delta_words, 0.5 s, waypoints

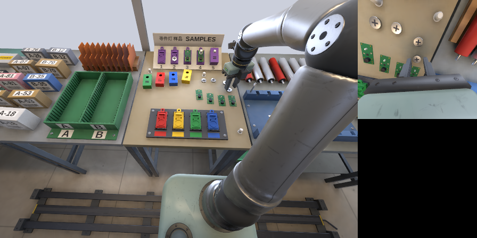R 237 483 491, 0 100 0, 94 0 34, 31. Camera 513, 0 84 54, 100 0 0

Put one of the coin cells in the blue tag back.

R down 16 tipaway 0
